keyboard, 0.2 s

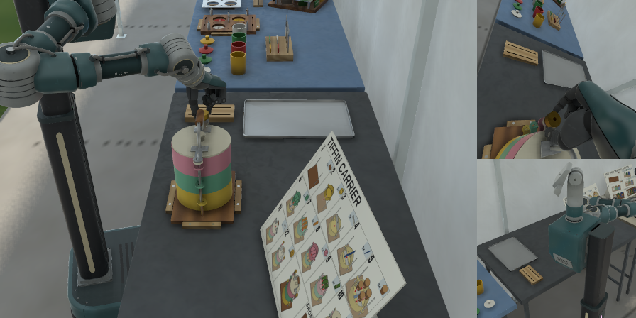R -96 666 1145, 0 100 0, 52 1 86, 17, tips 14 25 124, 15 69 125, 6 44 73, -9 40 65, -21 40 59. Base. Camera 867, -1 58 82, 100 1 0

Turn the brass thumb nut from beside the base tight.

> thumb -12 2 0 index 10 -3 0
